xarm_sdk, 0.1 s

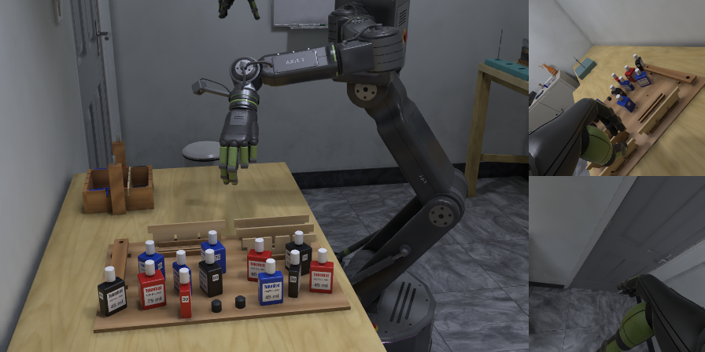R 423 52 386, 0 0 -100, 100 0 0, 96, tips 15 -12 123, 21 106 124, 4 106 125, -13 107 122, -28 104 102. L 145 739 146, -1 7 -100, 25 -97 -7, 16, tips 15 -32 125, 24 -62 125, 7 -63 126, -10 -40 66, -21 -39 60. Base. Camera -342 1798 611, 34 -86 -37, -93 -36 0
right.set_servo_cartesian([423.1, 51.9, 385.7, -179.9, 0.1, 90.0])
right.set_gripper_position(850)
right.move_thumb(15.0, -12.0, 123.1)
right.move_index(21.1, 105.7, 124.2)
right.move_middle(4.0, 106.3, 125.3)
right.move_ring(-12.5, 106.7, 121.6)
right.move_little(-28.1, 104.4, 102.2)
left.set_servo_cartesian([144.7, 738.6, 146.3, -176.1, -0.2, 14.4])
left.set_gripper_position(139)
left.move_thumb(15.0, -31.5, 124.7)
left.move_index(24.0, -61.8, 125.5)
left.move_middle(6.5, -62.6, 125.5)
left.move_ring(-9.8, -40.2, 65.7)
left.move_little(-21.5, -39.1, 59.6)
base.move(0.0, 0.0, 0.0)

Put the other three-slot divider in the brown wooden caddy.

right.set_servo_cartesian([423.2, 51.9, 385.8, -179.9, 0.1, 90.0])
right.move_thumb(14.9, -12.0, 123.1)
left.set_servo_cartesian([100.6, 770.6, 141.8, -176.1, -0.1, 20.4])
left.set_gripper_position(137)
left.move_thumb(15.2, -31.5, 124.6)
left.move_index(24.1, -61.6, 124.8)
left.move_middle(6.5, -62.2, 124.9)
left.move_ring(-9.9, -40.3, 65.4)
left.move_little(-21.0, -39.2, 58.9)
base.move(-0.1, 0.0, 0.0)
